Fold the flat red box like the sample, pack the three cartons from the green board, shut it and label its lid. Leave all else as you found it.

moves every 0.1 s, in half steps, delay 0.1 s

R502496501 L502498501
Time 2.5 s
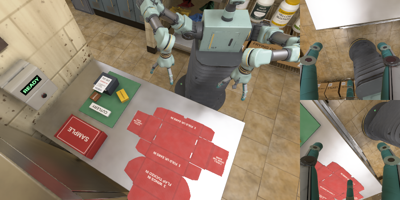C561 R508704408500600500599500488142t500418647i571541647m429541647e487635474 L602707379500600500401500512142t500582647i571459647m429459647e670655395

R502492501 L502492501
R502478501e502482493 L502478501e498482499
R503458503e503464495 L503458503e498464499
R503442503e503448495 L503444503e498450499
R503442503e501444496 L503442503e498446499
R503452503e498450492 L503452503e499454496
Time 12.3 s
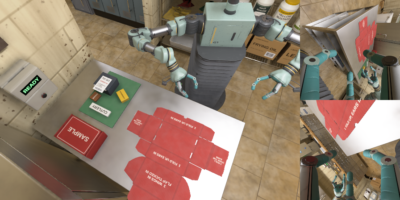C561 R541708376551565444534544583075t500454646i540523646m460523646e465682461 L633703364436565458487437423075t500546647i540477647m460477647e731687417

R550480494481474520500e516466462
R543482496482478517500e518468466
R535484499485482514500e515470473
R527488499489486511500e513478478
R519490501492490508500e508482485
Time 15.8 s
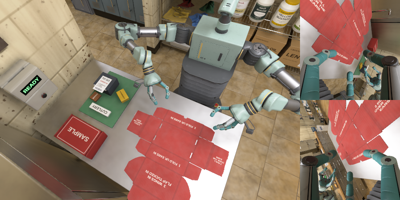C561 R497703362529564429533563571075t500454646i540523646m460523646e447673465 L568703325425565483461437433075t500546647i540477647m460477647e678687339

R499522504 L504522501
R496548507 L506548500
R494570508 L510572499
R492590508 L512592497
R492600508 L512602497
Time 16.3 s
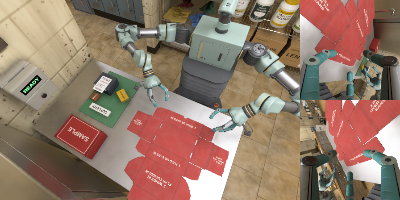C561 R496712362529564429533563571075t500454646i540523646m460523646e446676466 L569711324425565483461437433075t500546647i540477647m460477647e680690341

R492600508 L512602497
R492594508e499540502 L512596497
R493578506e498528501 L510578499
R495560505e499522496 L506562500
R499544502 L502544501e501516504
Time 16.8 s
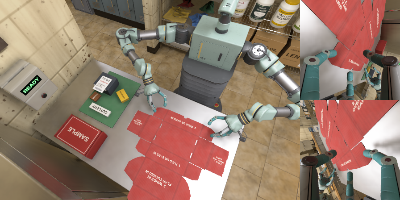C561 R495731363529564429533563571075t500454646i540523646m460523646e446685467 L571731323425565484461437433075t500546647i540477647m460477647e684699344

R501532502 L501532502
R502518501
hold
Ri504505501 Li504496501
Ri505507502 Li505494501
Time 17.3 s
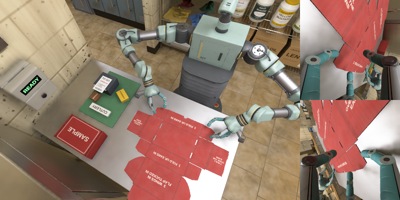C561 R494736364528564429533563570072t500454646i536518645m460523646e446687467 L571735323426565483461437433072t500546647i536481646m460477647e684701345

Ri506508502 Li506493501
Ri507509502
R506502498i508510502 L495504504i507492502
R510500497i509511502 L490500507i508491502
R515498494i509512502 L484498509i509490502
R519498493i509512502 L480496512i509490501
R521494492i508512501 L482494511i508489501
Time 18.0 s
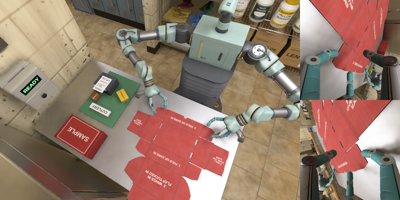C561 R495735363528565429533563570073t500454646i538519646m460523646e446687466 L570735324426565483460437433073t500546647i538480646m460477647e683701344

R517488495i507512501 L486486510
R512480497 L490478507
R510470497i504510500 L491470507i503492500
R512462499i502508499 L492460508
R516454498i499502499 L489454511i499499500
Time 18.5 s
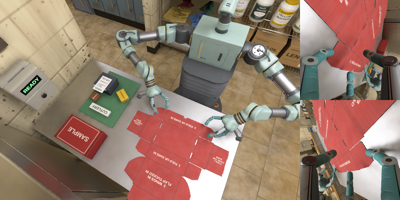C561 R497732361528565429533563571080t500454646i545529648m460523646e446686464 L568732325426565483460437433081t500546647i545471647m460477647e681701343

R521452494i495497499 L483452513i497502500
R528450490i492495500 L475452515i494504500
R537452483i490492500 L466454518i491506500
R544458479i487491500 L456458523i487507500
R551468475i484491500 L449468527i483507499
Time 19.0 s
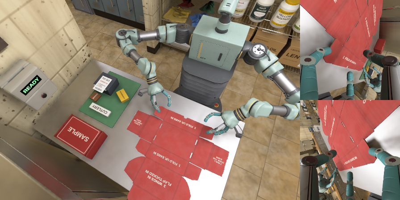C561 R501723360528565429533563571084t500454646i551530646m460523646e446682461 L564723327426565483460437433085t500546647i552471647m460477647e677698340

R558480471i482493500 L442478531i481506499
R552492471i484497500 L447492525i482503500
L465500516
Ri499505501 Li497495501
Ri505506502 Li502493502
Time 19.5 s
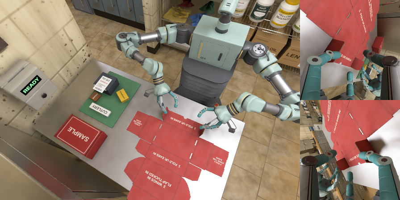C561 R510719355528565430533563571067t500454646i529517644m460523646e448679450 L555718331426565483460437433068t500546647i530483645m460477647e667697335

R505500503i508507503 L500500506i505492502
Ri510508503 Li507491502
Ri511509502 L501504502502500501500i509491502
R497516497504506491500i513511502 L491508498516488504500i511490502
R494530493508514483500i514512502e501520496 L481516493533474507500i512489502e476516494
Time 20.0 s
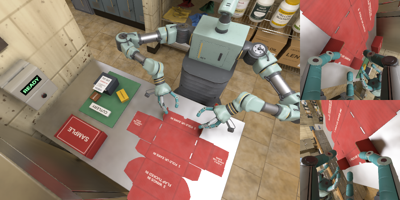C561 R511718355529564429533563570068t500454646i530517645m460523646e448679450 L555718332425564483461437433069t500546647i531482645m460477647e666697334

R492542492509516481500i516513502e499528496 L467524495544464509500i514488502
R492546494i520515503e502526493 L458530497546462508500i516487502
R495542495i526519504 L452536501544464509500i519487502
R499516496501504496500i511507500 L453528503540466510500
R501496502501504496500i503501499 L460528507536466511500i503498500
